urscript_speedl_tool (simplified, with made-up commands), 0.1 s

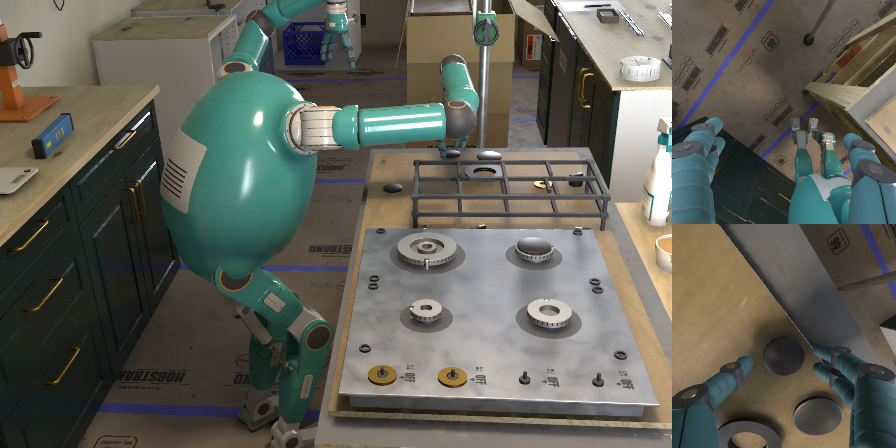R 291 828 2076, 0 100 0, 66 0 75, 66, tips 0 -43 146, 12 40 147, -12 40 147. L -23 637 2376, 0 100 0, 55 1 -84, 126, tips 0 75 145, 12 -74 147, -12 -74 147. Base. Camera 868, -2 45 89, 100 5 0

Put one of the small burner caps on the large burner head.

right: speedl(in_tool([-0.002, 0.000, 0.037, 0.00, 0.00, 0.00]), a=5)
right: rq_move(136)
right: set_thumb([0.000, 0.016, 0.000])
right: set_index([0.000, 0.000, 0.000])
right: set_middle([0.000, 0.000, 0.000])
left: speedl(in_tool([0.000, 0.000, 0.000, 0.00, 0.00, 0.00]), a=5)
left: rq_move(0)
left: set_thumb([0.000, 0.000, 0.000])
left: set_index([0.000, 0.000, 0.000])
left: set_middle([0.000, 0.000, 0.000])
set_base([0.000, 0.000, 0.00])
